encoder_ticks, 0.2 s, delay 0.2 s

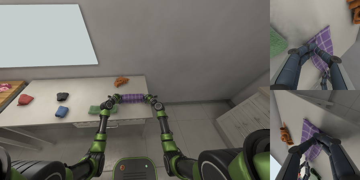R joints -1 2 93 63 -30 117, 656 -120 840, 59 31 -75, -66 -35 -66, 0, tips 0 -4 146, 12 4 147, -12 5 148. L joints -4 5 95 42 -36 136, 653 106 841, 48 -26 -84, 74 -41 54, 0, tips 0 4 146, 12 -5 146, -12 -4 148. Torso joints 597. Base. Head -3 49. Camera 112 -4 1600, 66 -3 -75, -5 -100 0
2037,2073,3110,2763,1705,3374,0,0,-4,146,12,4,147,-12,5,148,2003,2105,3131,2528,1633,3595,0,0,4,146,12,-5,146,-12,-4,148,597,0,0,2048,2016,2602

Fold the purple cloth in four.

2038,2058,3088,2868,1729,3267,0,0,10,139,12,-7,142,-12,-7,142,2006,2087,3116,2585,1666,3534,0,0,-11,138,12,5,141,-12,9,141,597,0,0,2048,2015,2603
